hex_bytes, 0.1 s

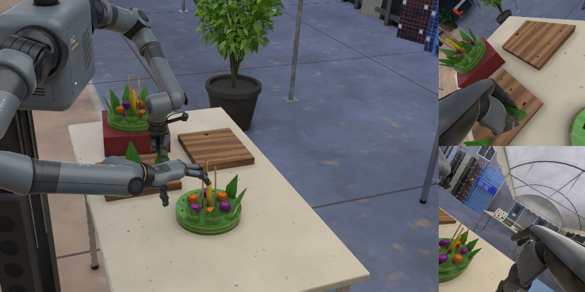R -73 766 1203, 39 86 33, 78 -50 39, 96, tips 17 -13 122, 29 106 123, 6 107 125, -18 107 121. L -167 910 1618, 5 95 -32, 15 -33 -93, 3, tips 17 -35 124, 24 -54 126, 6 -55 124, -14 -43 56. Base. Camera 1038, 1 47 88, 100 -3 0

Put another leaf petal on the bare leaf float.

80080080080080080000080080080080080080080080080080080080093B8738188157D28A9FFF800800800800800800800800800800800800800800800
